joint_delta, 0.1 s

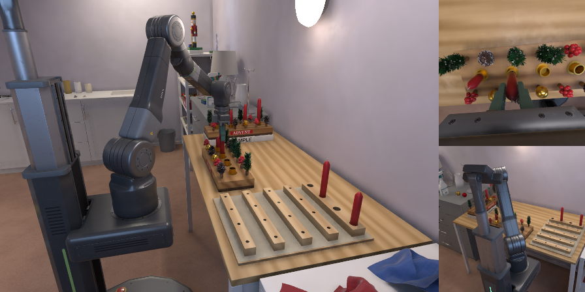R joints -50 38 82 0 59 49, 440 351 147, 0 0 -100, 1 -100 0, 22. Torso joints 410. Base. Camera 163 -826 550, 20 92 -35, 97 -22 -1

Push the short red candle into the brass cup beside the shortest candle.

R500510507500484500498 B500500500
